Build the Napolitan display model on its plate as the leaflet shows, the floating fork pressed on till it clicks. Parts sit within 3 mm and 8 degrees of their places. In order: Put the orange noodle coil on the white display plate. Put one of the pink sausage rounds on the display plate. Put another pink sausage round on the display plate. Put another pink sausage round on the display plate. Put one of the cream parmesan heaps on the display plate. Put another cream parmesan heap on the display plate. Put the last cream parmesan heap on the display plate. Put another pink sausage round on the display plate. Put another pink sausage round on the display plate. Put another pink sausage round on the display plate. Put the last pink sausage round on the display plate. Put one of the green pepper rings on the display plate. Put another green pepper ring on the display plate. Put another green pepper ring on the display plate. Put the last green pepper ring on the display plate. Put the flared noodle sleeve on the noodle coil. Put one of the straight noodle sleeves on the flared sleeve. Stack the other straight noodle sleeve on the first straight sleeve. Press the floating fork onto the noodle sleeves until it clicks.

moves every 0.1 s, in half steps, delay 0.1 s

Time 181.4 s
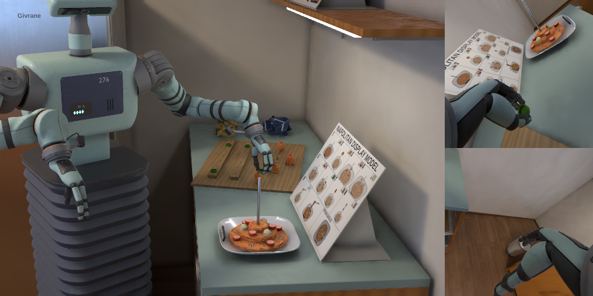C519 R413632539500600500559500419081t513490603i518589604m503590605e327595540 L530663681500600501437499577018t513476604i518445605m503445605e459622746

L490488393499496499500e552534453
L483490395499494499500e547536446
L476490396499494499500e546536439
L470488397499494499500e541536432
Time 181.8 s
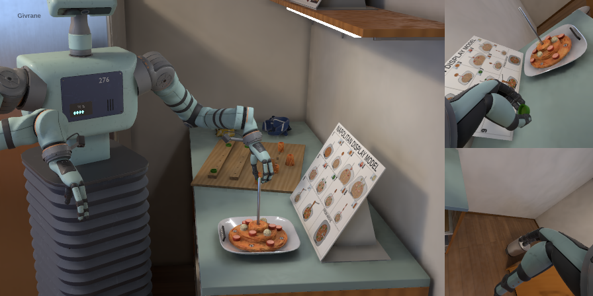C519 R413632539500600500559500419081t513490603i518589604m503590605e327595540 L527661656500600501433500575018t513476604i518445605m503445605e471629735

L463488398499494501500e536538425
L459490400499494501500e532538418
L458490401500494500500e525538411
L458490401500492500500e517538402
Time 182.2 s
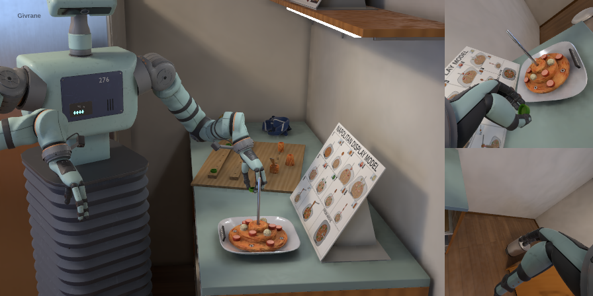C519 R413632539500600500559500419081t513490603i518589604m503590605e327595540 L519659634500600501430500571018t513476604i518445605m503445605e479638719

L458490401497492500500
L459492400497494500500
L465494400500494500500
L473498399500494500500
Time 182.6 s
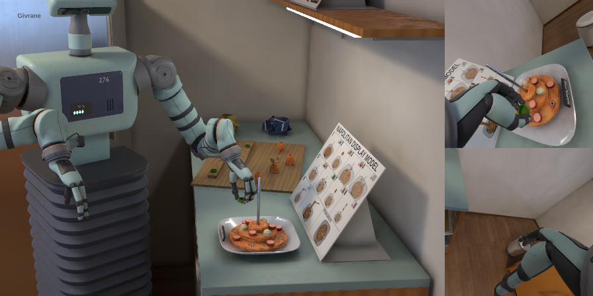C519 R413632539500600500559500419081t513490603i518589604m503590605e327595540 L510658611500600500426500567018t513476604i518445605m503445605e481645696

L484504399499494499500
L512518410499494499500
L538528426499494501500
L545534449
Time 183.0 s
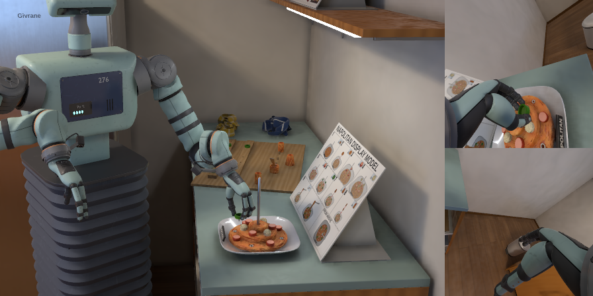C519 R413632539500600500559500419081t513490603i518589604m503590605e326595540 L511662587500600501422499562018t513476604i518445605m503446605e483645671

L540536471497498500500
L528532488
L513524498
L503512503499500499500
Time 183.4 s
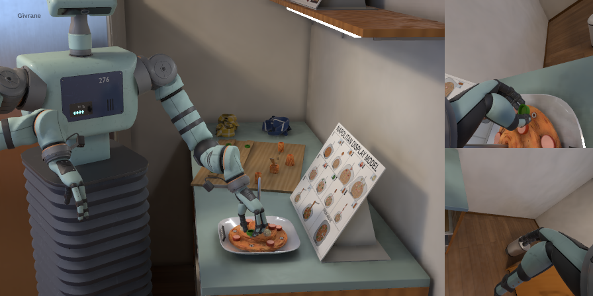C519 R413632539500600500559500419081t513490603i518589604m503590605e326595540 L517669582499600501421499562018t513476604i518445605m503446605e485643668

hold
hold
hold
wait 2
L502496504
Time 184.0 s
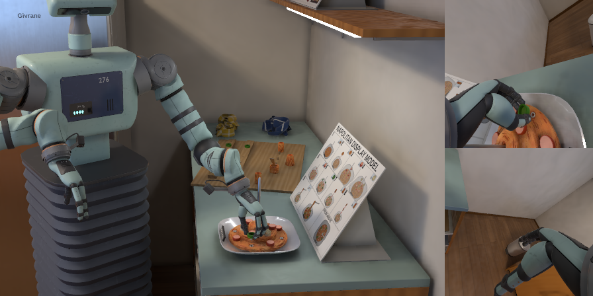C519 R413632539500600500559500419081t513490603i518589604m503590605e326595540 L517670582500600500421500562018t513476604i518445605m503446605e485643669

hold
hold
L499498501
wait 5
L499506501501500496500e506496500
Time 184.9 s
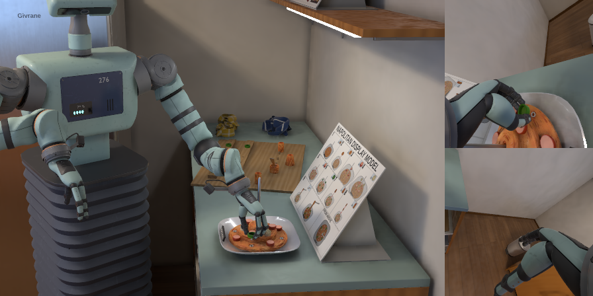C519 R413632539500600500559500419081t513490603i518589604m503590605e326595540 L517670583500600500421500562018t513476604i518445605m503446605e485643669

L499514501503500494500
L499514501
L499512501
L499510501
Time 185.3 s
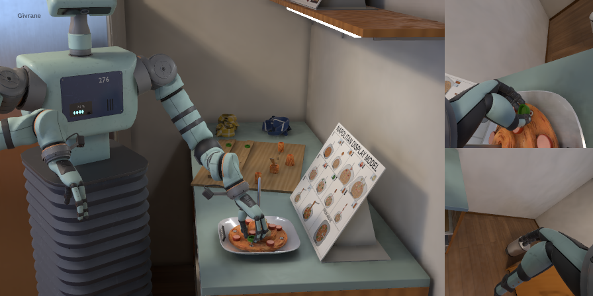C519 R413632539500600500559500419081t513490603i518589604m503590605e326595540 L517673582503600501421501562018t513476604i518445605m503446605e486643669

L499508501
hold
hold
hold
L500504503
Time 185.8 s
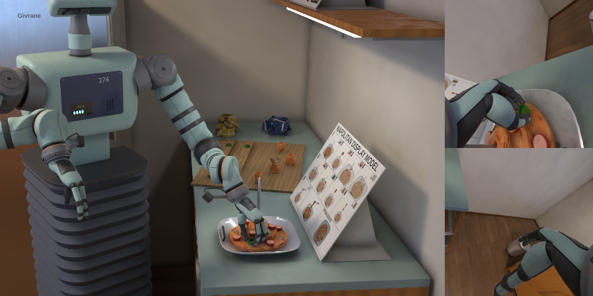C519 R413632539500600500559500419081t513490603i518589604m503590605e326595540 L517675582503600501421501562018t513476604i518445605m503446605e485643669

L500508503t501497500
L499504501t500499500i500501500m500501500
Lt500501500i500499500m500499500
Lt500501500i500498500m500498500
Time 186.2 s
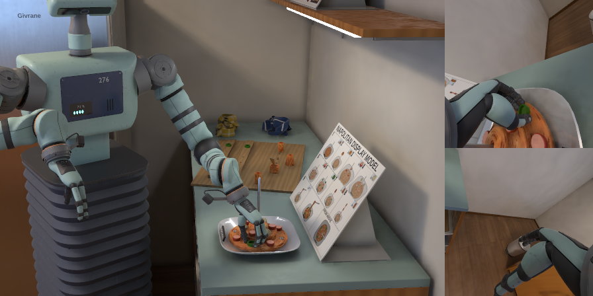C519 R413632539500600500559500419081t513490603i518589604m503590605e326595540 L517677582503600501421501562019t513477605i518445605m503446605e485643670

Lt500502500i500497500m500498500
Lt500503500i500497500m500497500
Lt500505500i500497500m500496500
hold
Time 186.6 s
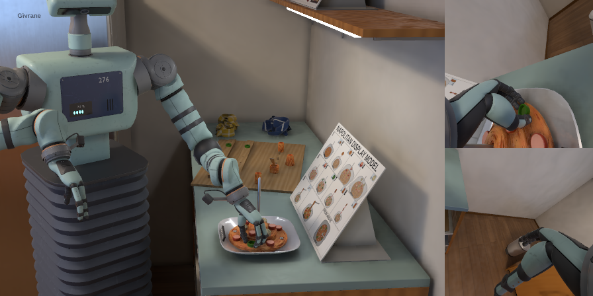C519 R413632539500600500559500419081t513490603i518589604m503590605e326595540 L517677582502600501421501562023t513478604i518442605m503443606e485643670

Lt500504500
hold
hold
L500496503
L500492503
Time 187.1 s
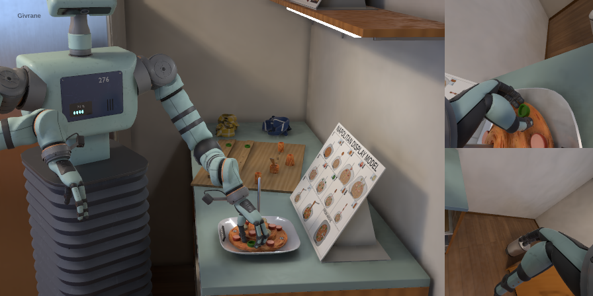C519 R413632539500600500559500419081t513490603i518589604m503590605e326595540 L517677583502600501421501562030t513483604i518440605m503440606e485643670

L497480503t500499500m500499500
L493466505i500499500
L477450519
L459438536
